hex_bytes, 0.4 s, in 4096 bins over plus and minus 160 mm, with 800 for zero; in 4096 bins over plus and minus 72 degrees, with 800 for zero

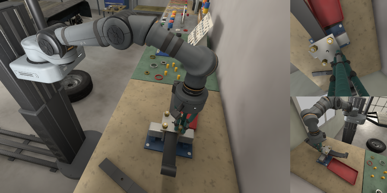R 151 509 371, -1 100 0, 100 1 6, 18. Base. Camera 669, 1 68 73, 100 -2 0

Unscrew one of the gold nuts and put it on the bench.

7FD7F97F88018008E5C5D800800800
